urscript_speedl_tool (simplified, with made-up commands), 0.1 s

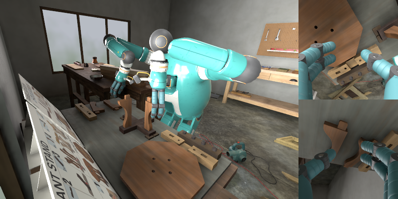R -185 305 866, -32 94 10, -39 -3 -92, 40, tips 0 -29 145, 12 29 147, -12 28 146. L 35 232 488, -1 100 0, -7 0 100, 41, tips 0 30 145, 12 -28 146, -12 -28 146. Base. Camera 1248, 2 36 93, 100 -5 0

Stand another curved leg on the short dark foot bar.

right: speedl(in_tool([-0.216, 0.047, 0.124, 0.41, 0.10, 1.23]), a=5)
right: rq_move(173)
right: set_thumb([0.000, 0.000, 0.000])
right: set_index([0.000, 0.000, 0.000])
right: set_middle([0.000, 0.000, 0.000])
left: speedl(in_tool([0.000, 0.000, 0.000, 0.00, 0.00, 0.00]), a=5)
left: rq_move(173)
left: set_thumb([0.000, 0.000, 0.000])
left: set_index([0.000, 0.000, 0.000])
left: set_middle([0.000, 0.000, 0.000])
set_base([0.000, 0.000, 0.00])
